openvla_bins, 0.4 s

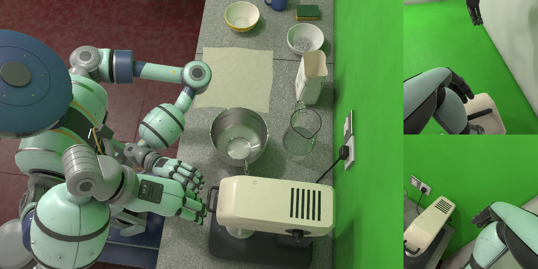R -59 134 745, 7 43 90, 99 10 -13, 96, tips 15 -12 123, 21 106 124, 4 106 125, -13 107 122. L -27 162 1105, 76 64 5, -34 35 87, 51, tips 15 -13 124, 21 -78 125, 4 -79 126, -13 -79 121. Camera 1360, -7 -43 -90

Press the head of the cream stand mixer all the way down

128 128 128 128 128 128 255 128 128 128 128 128 128 128 128 128 128 128 128 96 117 132 128 128 128 135 128 127 128 128 128 128 128 128 128 128 128 128
